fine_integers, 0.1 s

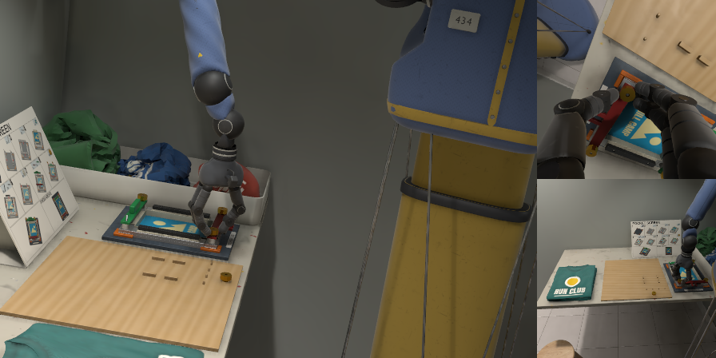R 186 -555 73, 0 0 -100, 69 -73 0, 24, tips 0 -24 176, 15 23 178, -15 23 178. Camera 2032 233 803, -90 -33 -28, -38 91 15
18561,-55473,7305,-29184,-11571,-5,2422,0,-2398,17634,1517,2297,17836,-1517,2252,17815

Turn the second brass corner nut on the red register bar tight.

18412,-55546,7277,-26053,-17493,3,2466,0,-2383,17616,1517,2254,17833,-1517,2265,17810
